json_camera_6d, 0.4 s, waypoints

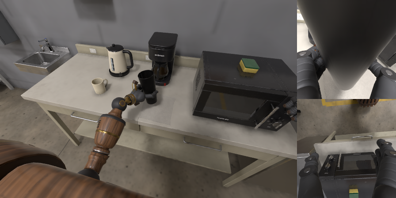R 454 42 328, 0 70 71, -97 -18 17, 126, tips 0 -75 145, 23 74 147, 0 74 147, -23 74 147. L 12 -56 802, 68 -37 64, 73 35 -58, 67, tips 0 44 144, 23 -39 146, 0 -40 146, -23 -41 146. Camera 663, 0 -70 -71
{"right": {"position": [0.454, 0.042, 0.328], "rotation": [-0.249, 0.692, -0.678, -0.968, -0.178, 0.175], "gripper": 0.126, "thumb": [0.000, -0.075, 0.145], "index": [0.023, 0.074, 0.147], "middle": [0.000, 0.074, 0.147], "ring": [-0.023, 0.074, 0.147]}, "left": {"position": [0.012, -0.056, 0.802], "rotation": [0.013, -0.861, -0.509, 0.734, 0.354, -0.580], "gripper": 0.067, "thumb": [0.000, 0.044, 0.144], "index": [0.023, -0.039, 0.146], "middle": [0.000, -0.040, 0.146], "ring": [-0.023, -0.041, 0.146]}}

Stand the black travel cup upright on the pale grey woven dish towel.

{"right": {"position": [0.454, 0.042, 0.328], "rotation": [-0.249, 0.692, -0.678, -0.968, -0.178, 0.174], "gripper": 0.126, "thumb": [0.000, -0.075, 0.145], "index": [0.023, 0.074, 0.147], "middle": [0.000, 0.074, 0.147], "ring": [-0.023, 0.074, 0.147]}, "left": {"position": [0.062, -0.025, 0.810], "rotation": [0.166, -0.811, -0.561, 0.697, 0.498, -0.515], "gripper": 0.052, "thumb": [0.000, 0.008, 0.135], "index": [0.023, -0.018, 0.142], "middle": [0.000, -0.017, 0.142], "ring": [-0.023, -0.018, 0.142]}}
